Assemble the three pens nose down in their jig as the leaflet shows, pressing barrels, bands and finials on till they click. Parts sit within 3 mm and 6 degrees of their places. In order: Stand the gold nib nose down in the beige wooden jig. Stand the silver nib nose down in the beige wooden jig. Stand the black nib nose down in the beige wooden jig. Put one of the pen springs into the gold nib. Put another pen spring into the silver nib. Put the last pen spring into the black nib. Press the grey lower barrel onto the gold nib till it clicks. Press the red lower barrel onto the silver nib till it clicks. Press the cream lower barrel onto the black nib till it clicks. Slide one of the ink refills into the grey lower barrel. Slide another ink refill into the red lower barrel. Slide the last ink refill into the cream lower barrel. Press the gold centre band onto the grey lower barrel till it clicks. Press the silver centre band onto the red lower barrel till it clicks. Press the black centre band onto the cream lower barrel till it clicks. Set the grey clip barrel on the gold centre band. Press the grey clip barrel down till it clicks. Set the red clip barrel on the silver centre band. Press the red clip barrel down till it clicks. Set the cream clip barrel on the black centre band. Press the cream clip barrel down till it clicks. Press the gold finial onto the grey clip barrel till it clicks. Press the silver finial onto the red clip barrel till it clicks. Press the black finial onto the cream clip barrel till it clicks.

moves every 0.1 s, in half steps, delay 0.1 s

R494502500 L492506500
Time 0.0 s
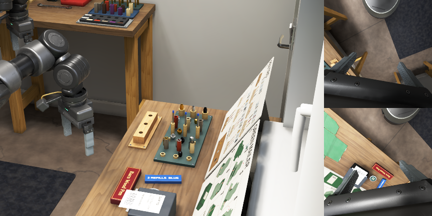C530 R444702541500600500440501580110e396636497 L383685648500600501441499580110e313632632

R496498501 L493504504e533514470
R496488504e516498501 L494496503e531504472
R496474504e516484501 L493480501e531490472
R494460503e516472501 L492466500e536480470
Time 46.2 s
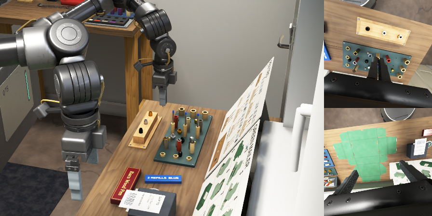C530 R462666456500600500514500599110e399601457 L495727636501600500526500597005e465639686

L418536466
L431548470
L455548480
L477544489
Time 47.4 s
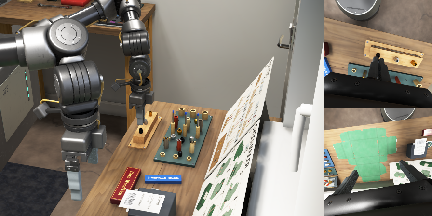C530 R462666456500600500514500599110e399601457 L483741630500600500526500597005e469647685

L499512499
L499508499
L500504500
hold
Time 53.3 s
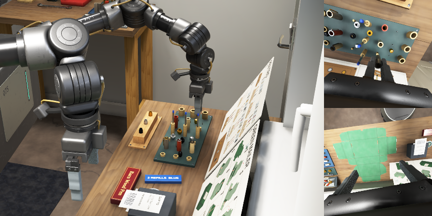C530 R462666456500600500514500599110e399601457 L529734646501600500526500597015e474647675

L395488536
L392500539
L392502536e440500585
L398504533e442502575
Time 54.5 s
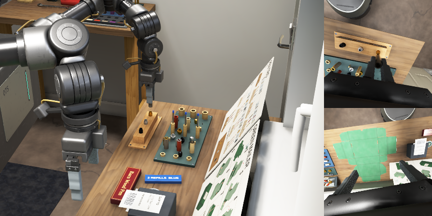C530 R462666456500600500514500599110e399601457 L490734659500600500526500597015e454649705

L499508501
L500522500
L500528500
L501526499
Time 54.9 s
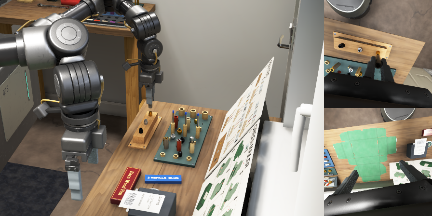C530 R462666456500600500514500599110e399601457 L490737660500600500526500597015e454650705

L500518500
L499516501
L499514501
L499520501
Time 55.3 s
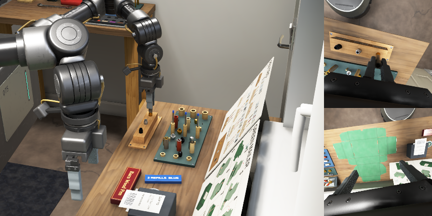C530 R462666456500600500514500599110e399601457 L490740659501600500526500597015e455652705

L499522501
hold
hold
L499502501
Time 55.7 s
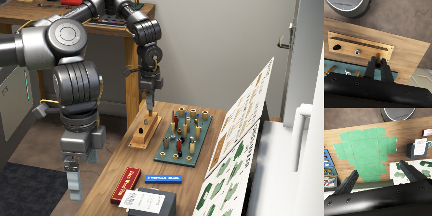C530 R462666456500600500514500599110e399601457 L490741659501600500526500597015e455653705

L499494501
L499492501
hold
hold
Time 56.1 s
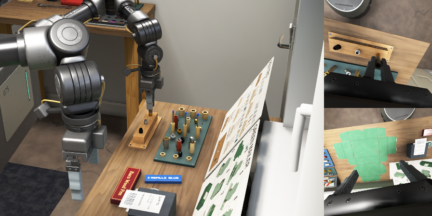C530 R462666456500600500514500599110e399601457 L490741660500600500526500597015e455652705

hold
L500498500
hold
hold
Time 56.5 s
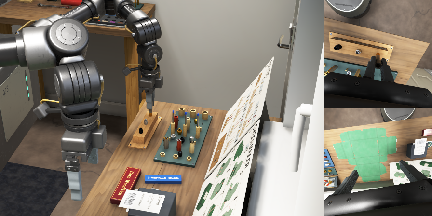C530 R462666456500600500514500599110e399601457 L490740660500600500526500597015e455652705

L500498500
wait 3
L500502500
L500506500
L500506500
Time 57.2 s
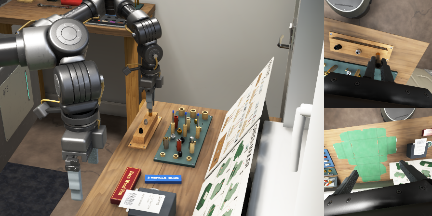C530 R462666456500600500514500599110e399601457 L490741660500600500526500597015e455652705

L500504500500500500510
L500502500
hold
hold
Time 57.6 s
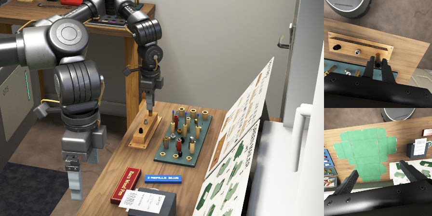C530 R462666456500600500514500599110e399601457 L490741660500600500526500597025e455653705

L500498500
L500480500
L501460499
L516440493e497456486
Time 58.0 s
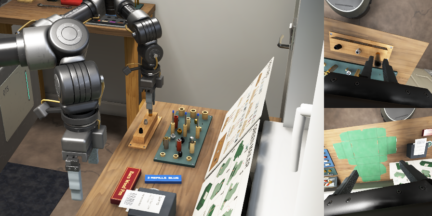C530 R462666456500600500514500599110e399601457 L490738660500600500526500597025e454651705

L535434485e509440466
L565462472e533454445
L586502462500500500503e554484430
L592534462
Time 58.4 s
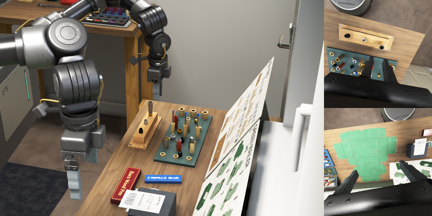C530 R462666456500600500514500599110e399601457 L504731653500600500526500597027e460643695

L581546468
L552548479
L524542490
L506524497
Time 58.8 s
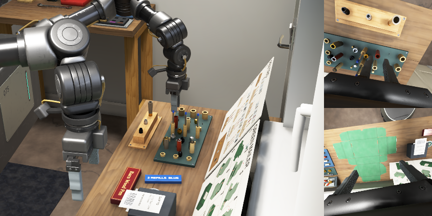C530 R462666456500600500514500599110e399601457 L513739650500600500526500597028e468648686

L501510501
hold
hold
hold
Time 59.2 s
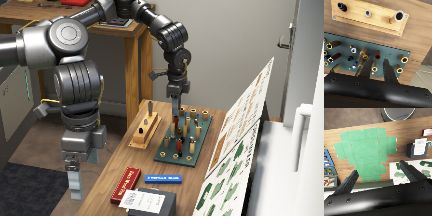C530 R462666456500600500514500599110e399601457 L513740650500600500526500597028e469649686

hold
L499512499
L499524499
L500536500
L501540501
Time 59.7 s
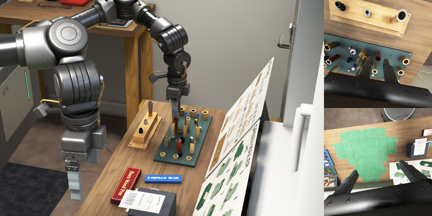C530 R462666456500600500514500599110e399601457 L513745650500600500526500597028e469651686

L499536501
L500528500
L500516500
L500508500
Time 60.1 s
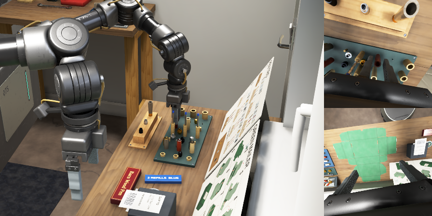C530 R462666456500600500514500599110e399601457 L513750650500600500526500597028e471655686

hold
hold
L499500499500500500472
hold
hold
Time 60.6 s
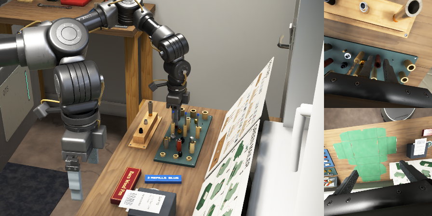C530 R462666456500600500514500599110e399601457 L513751650500600500526500597026e471655686

hold
L500496500
L500480500
L497458500
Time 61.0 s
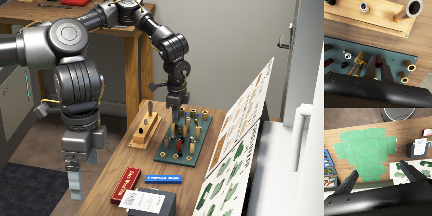C530 R462666456500600500514500599110e399601457 L513749650500600500526500597015e470654686

L489432497
L473418496
L442426490
L414448487
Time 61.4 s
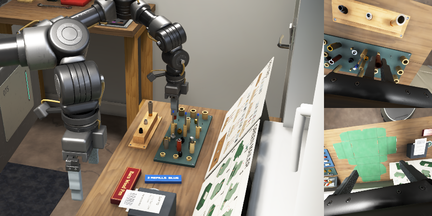C530 R462666456500600500514500599110e399601457 L508735649501600500526500597015e466647690

L400476484e467482535
L403496484e474490528
L424512485
L451516490
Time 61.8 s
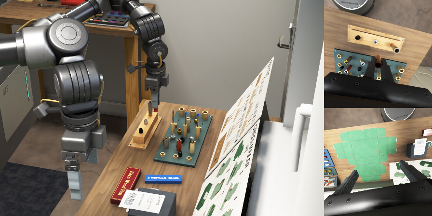C530 R462666456500600500514500599110e399601457 L491732646501600500526500597015e460644696

L475514494
hold
hold
hold
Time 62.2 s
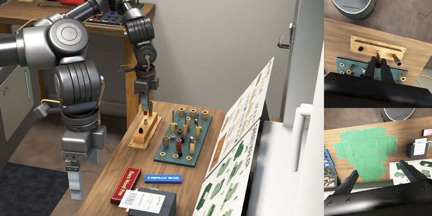C530 R462666456500600500514500599110e399601457 L486734645500600500526500597015e460645697

L500514500
L501528499
L500530500
L500522500
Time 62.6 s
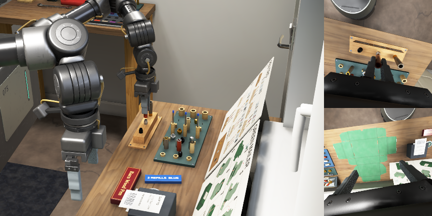C530 R462666456500600500514500599110e399601457 L486738645500600500526500597015e461648696

L500516500
L500514500
L499518501
L500522503
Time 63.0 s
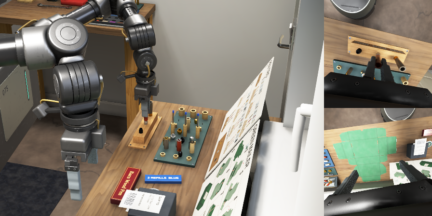C530 R462666456500600500514500599110e399601457 L486740645501600500526500597015e462649696

L500520503
hold
hold
hold
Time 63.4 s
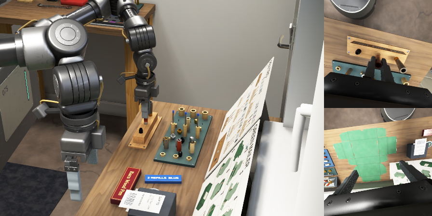C530 R462666456500600500514500599110e399601457 L486741645501600500526500597015e462650697

hold
L499502501
L499492501
L500490500
hold
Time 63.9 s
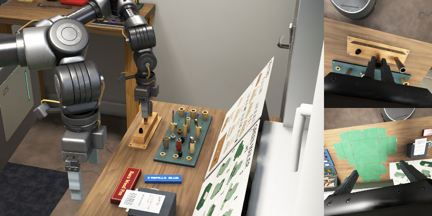C530 R462666456500600500514500599110e399601457 L486740645500600500526500597015e462650697

hold
hold
hold
hold
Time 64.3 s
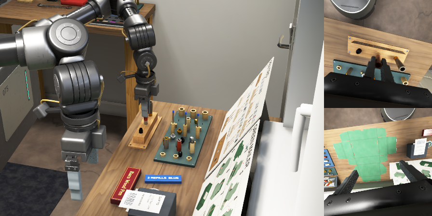C530 R462666456500600500514500599110e399601457 L486740645500600500526500597015e462649697

L500504500
L500506500
L500506500
L500504500500500500510
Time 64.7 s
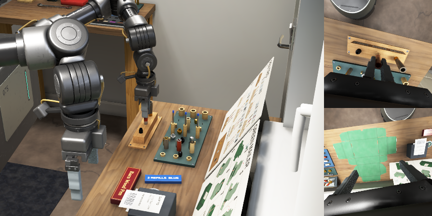C530 R462666456500600500514500599110e399601457 L486741645500600500526500597015e462650696

hold
hold
hold
L500498500
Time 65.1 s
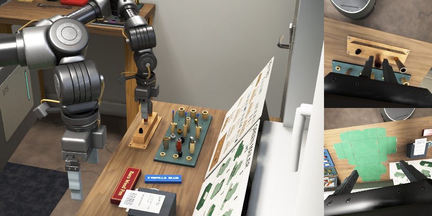C530 R462666456500600500514500599110e399601457 L486741645500600500526500597025e462650696

L500484500
L501466501
L513444501e487462496
L530434502
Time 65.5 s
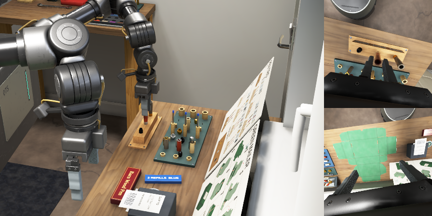C530 R462666456500600500514500599110e399601457 L487735645500600500526500597025e461646697

L559444503
L585466503
L600486505
L603498505500500500503e537498446
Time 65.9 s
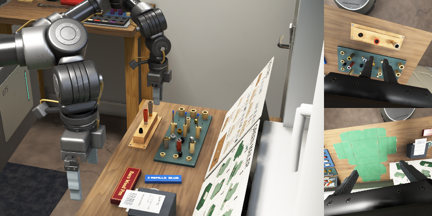C530 R462666456500600500514500599110e399601457 L502727646500600500526500597025e463642690

L596512506e538504445
L588526506
L571544506
L554556503
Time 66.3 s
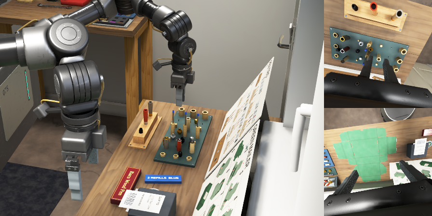C530 R462666456500600500514500599110e399601457 L520731647500600499526501597028e471645680

L531556503
L513542501
L501522501
L500508500
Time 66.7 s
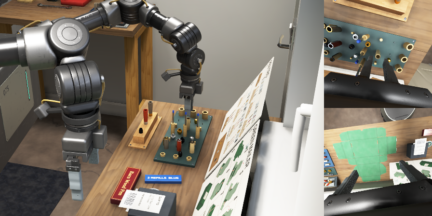C530 R462666456500600500514500599110e399601457 L524740647500600500526500597028e474651677

hold
hold
hold
hold
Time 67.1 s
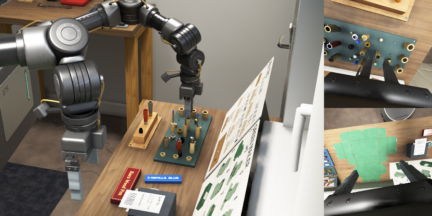C530 R462666456500600500514500599110e399601457 L524740647500600500526500597028e474651677

L497510500
L497524500
L500536500
L501540501
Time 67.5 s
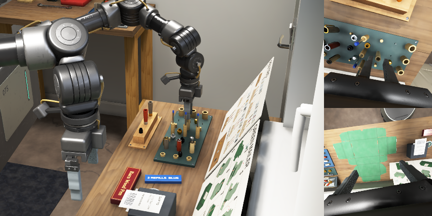C530 R462666456500600500514500599110e399601457 L524745647500600500526500597028e475653677

L500538500
L500528500
L500516500
L500508500
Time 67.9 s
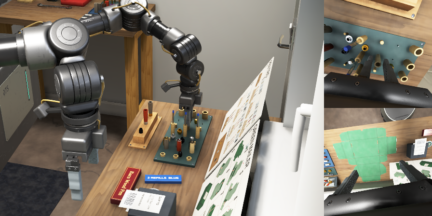C530 R462666456500600500514500599110e399601457 L524750647500600500526500597028e476657677

hold
hold
L500498500500500500472
hold
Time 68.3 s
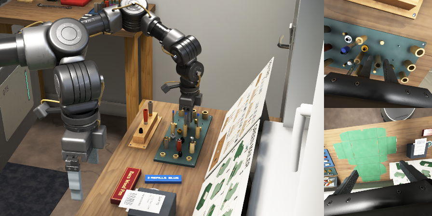C530 R462666456500600500514500599110e399601457 L524751647500600500526500597026e476658677

hold
hold
L500498500e501492493
L500480500
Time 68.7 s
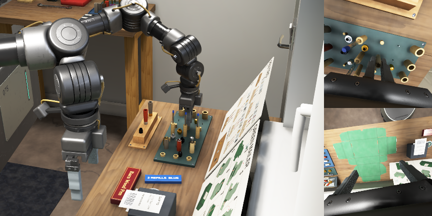C530 R462666456500600500514500599110e399601457 L524750647500600500526500597015e476657677

L500458500
L497428500
L496408499
L486396494
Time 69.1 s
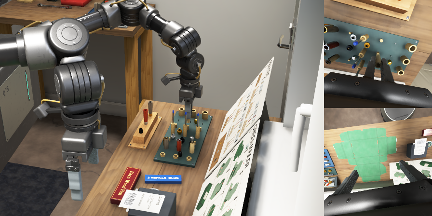C530 R462666456500600500514500599110e399601457 L524738647501600500526500597015e473649678

L468400487e475436506
L439426476e466436517
L413456466e465450527
L393482460e469470531
